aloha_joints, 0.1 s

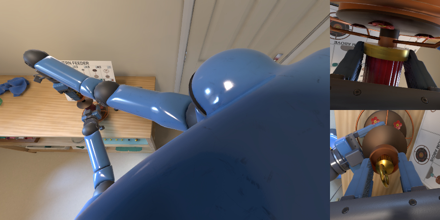R joints -19 71 36 0 -107 138, 712 6 1085, 0 0 -100, 88 -48 0, 42. L joints -18 16 83 0 -31 0, 710 7 929, 88 -29 -37, 32 95 0, 65. Torso joints 674. Base. Camera 76 -49 1584, 34 -37 -86, -73 -68 0
[-0.320, 0.285, 1.441, 0.000, -0.539, -0.004, 0.69, -0.337, 1.232, 0.630, 0.003, -1.859, 2.407, 0.45, 0.674, 0.000, 0.000, 0.000]

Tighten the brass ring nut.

[-0.320, 0.285, 1.442, -0.001, -0.539, -0.004, 0.57, -0.336, 1.237, 0.619, 0.004, -1.854, 1.953, 0.45, 0.674, 0.000, 0.000, 0.000]
